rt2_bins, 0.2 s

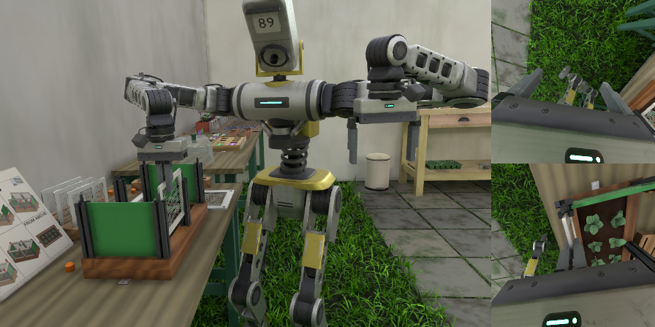R 485 -120 211, 0 0 -100, 39 -92 0, 4. L 350 361 292, 0 0 -100, 50 -87 0, 110. Base. Camera 1095 456 457, -85 -48 -23, -48 87 -5

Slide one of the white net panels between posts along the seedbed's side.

0 128 128 112 128 128 128 255 128 128 128 128 128 128 0 128 128 128
